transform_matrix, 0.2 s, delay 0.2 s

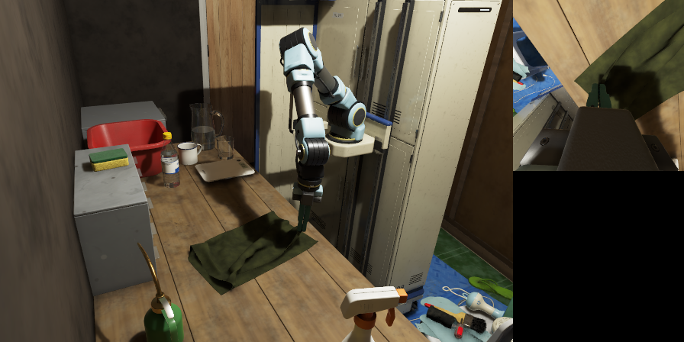R 509 -519 59, -4 -5 -100, -50 -86 6, 2. Camera 1288 -1018 676, -82 37 -43, 40 92 1
matrix: 0.865 -0.501 -0.035 0.509 -0.502 -0.863 -0.055 -0.519 -0.003 0.065 -0.998 0.059; gripper: 0.002

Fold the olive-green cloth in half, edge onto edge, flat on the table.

matrix: 0.864 -0.485 -0.130 0.502 -0.503 -0.836 -0.219 -0.522 -0.003 0.255 -0.967 0.084; gripper: 0.000
